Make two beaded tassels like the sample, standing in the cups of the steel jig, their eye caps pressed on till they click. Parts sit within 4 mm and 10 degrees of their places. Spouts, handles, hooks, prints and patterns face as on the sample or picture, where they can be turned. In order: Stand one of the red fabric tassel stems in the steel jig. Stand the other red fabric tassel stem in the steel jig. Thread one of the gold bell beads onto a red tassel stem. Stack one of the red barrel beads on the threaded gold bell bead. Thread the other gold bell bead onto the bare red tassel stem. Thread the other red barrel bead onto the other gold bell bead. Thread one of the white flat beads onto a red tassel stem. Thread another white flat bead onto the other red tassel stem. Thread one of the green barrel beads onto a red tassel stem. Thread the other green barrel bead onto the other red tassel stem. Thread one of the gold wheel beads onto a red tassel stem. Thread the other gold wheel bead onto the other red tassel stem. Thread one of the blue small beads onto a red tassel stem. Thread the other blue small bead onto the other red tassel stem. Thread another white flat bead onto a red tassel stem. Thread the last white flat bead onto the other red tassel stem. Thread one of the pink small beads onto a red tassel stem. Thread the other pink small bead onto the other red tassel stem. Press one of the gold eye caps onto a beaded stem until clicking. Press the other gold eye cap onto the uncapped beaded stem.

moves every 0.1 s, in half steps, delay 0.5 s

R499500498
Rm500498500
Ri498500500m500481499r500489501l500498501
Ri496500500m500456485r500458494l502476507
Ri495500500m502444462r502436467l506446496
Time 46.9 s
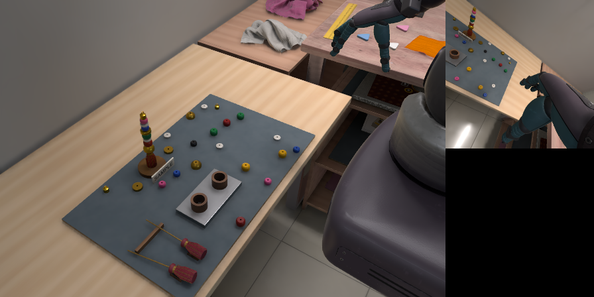C543 R572611439500600500420500561096t515488623i521606624m504606625r487607622l472604602e604489373

Rm502457456r503448447l507438468
Ri498500500m502481468r502476454l504461454
Rm501495486r501496475l502487462
Rm500499493r500500493l500501483
Rm500500495
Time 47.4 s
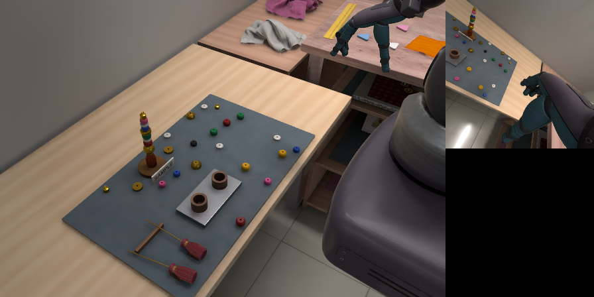C543 R572611439500600500420500561081t515488623i518606624m504563611r488565615l474579609e604489373

Rr500500498 B500495500
Rl501500499 B501483500
B502468500
B503455500
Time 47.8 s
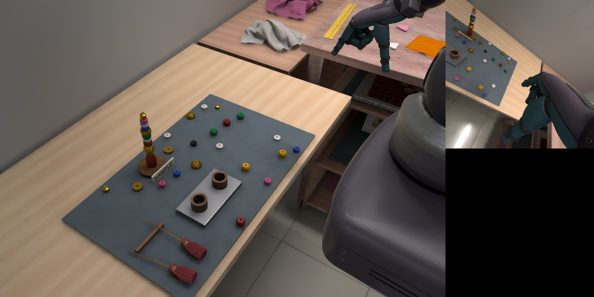C543 R572611439500600500420500561072t515488623i516605624m506543578r490540568l478539562e604489373

R505502506 B504449501
B504451501
B503459500
B501472500
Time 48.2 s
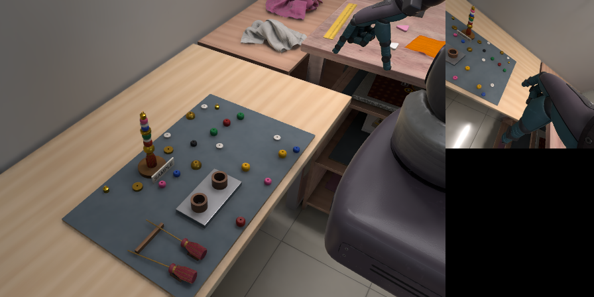C543 R574611442500600500420500561072t515488623i516605624m506544574r490540566l479539560e605489376

B500488500
hold
hold
hold
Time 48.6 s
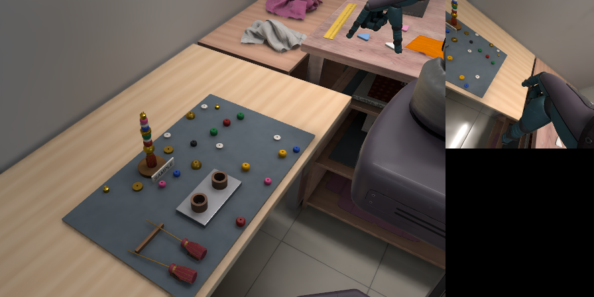C543 R586612461500600500420500560072t515488623i516605624m506544574r490540566l479539560e616489393

hold
hold
hold
hold
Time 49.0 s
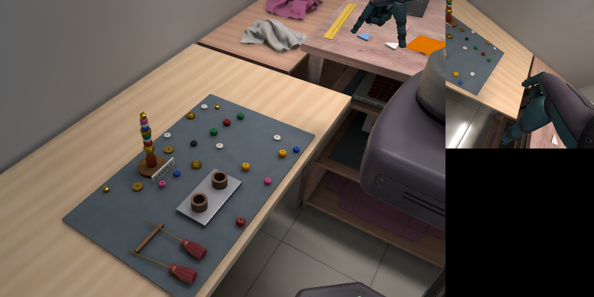C543 R589611464500600500420500560072t515488623i516605624m506544574r490540566l479539560e620489399

hold
R497498497498494501500t500510501i499490501
R495498494498488501500t500512501i499489501
R485500486495476504500t500513501i500487501
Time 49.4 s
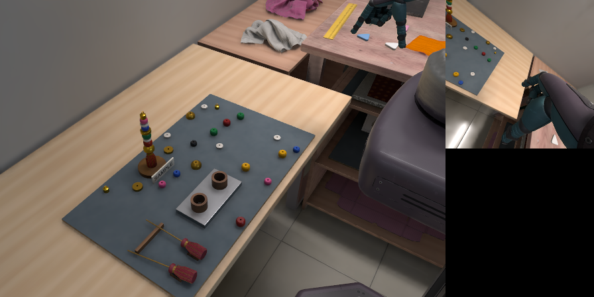C543 R589611465500600500420500560072t515488623i516605624m506544574r490540566l479539560e621489399

R471506475493466504500t500510497i500487491
R449516457491458505500t500511491i500487486
R429528439488456505500t501513483i501488483
R413536427488456505500t501510485i502491490
R404542416490458504500t501511490i502490496
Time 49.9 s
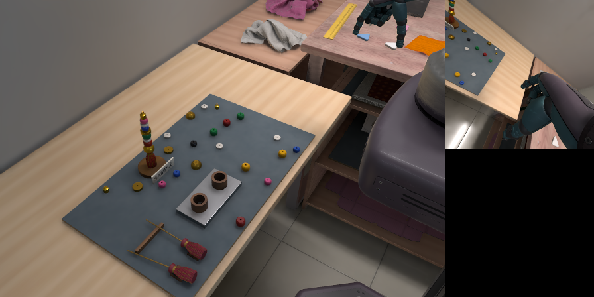C543 R589611464499600499418500557057t515498624i515595625m506544574r490540566l479539560e620489400

R399546413491460502500t500511496i501490499
R399548410491462502500t501510499i501495500
R397548412491466502500t501508500i501495500
R400550412491468502500t500499499i501496498m500500499r500501499l500500499
